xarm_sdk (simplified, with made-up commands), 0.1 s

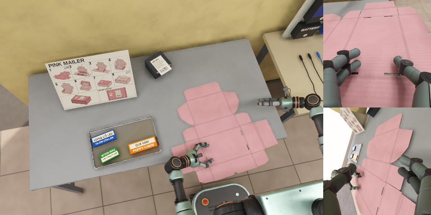R 557 -191 932, 33 87 -37, 36 -48 -80, 76, tips 0 -47 146, 12 47 147, -12 46 147. L 376 135 832, 18 -87 -46, -98 -12 -15, 59, tips 0 38 146, 12 -37 147, -12 -37 147. Base. Camera 145 444 2185, 37 -9 -93, -21 -98 1
right.set_servo_cartesian([556.9, -190.7, 931.8, -115.1, -28.0, -8.6])
right.set_gripper_position(511)
right.move_thumb(0.0, -46.6, 146.2)
right.move_index(11.5, 46.9, 147.1)
right.move_middle(-11.5, 45.8, 146.9)
left.set_servo_cartesian([375.7, 134.7, 832.2, -162.6, -60.9, -98.2])
left.set_gripper_position(396)
left.move_thumb(0.0, 38.5, 145.7)
left.move_index(11.5, -37.4, 146.8)
left.move_middle(-11.5, -37.3, 146.7)
base.move(0.0, 0.0, 0.0)

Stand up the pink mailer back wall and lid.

right.set_servo_cartesian([576.2, -200.0, 935.9, -112.4, -21.9, -16.3])
right.set_gripper_position(430)
right.move_thumb(0.0, -37.6, 145.2)
right.move_index(11.5, 37.9, 146.1)
right.move_middle(-11.5, 35.8, 145.9)
left.set_servo_cartesian([375.8, 134.7, 832.1, -162.6, -60.9, -98.2])
left.set_gripper_position(397)
left.move_thumb(0.0, 38.5, 145.8)
left.move_index(11.5, -37.8, 146.9)
left.move_middle(-11.5, -37.7, 146.7)
base.move(-0.1, 0.0, 0.0)
